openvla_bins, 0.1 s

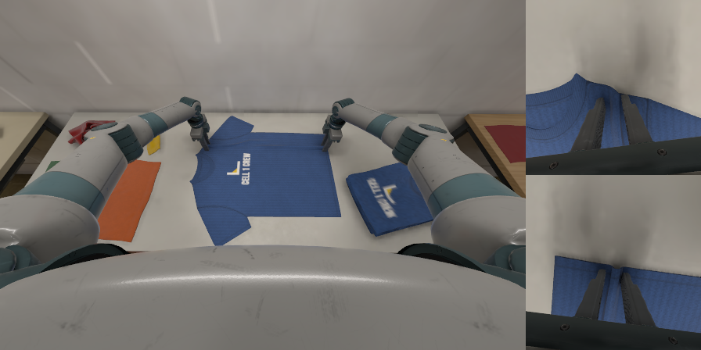R 326 -149 975, 0 46 89, -1 89 -46, 27. L -297 -156 979, 0 47 88, 1 -88 47, 28. Base. Head 0 62. Camera 1627, 0 -47 -88

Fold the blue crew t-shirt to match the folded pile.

128 128 128 128 128 128 46 128 128 128 128 128 128 44 128 128 128 128 128
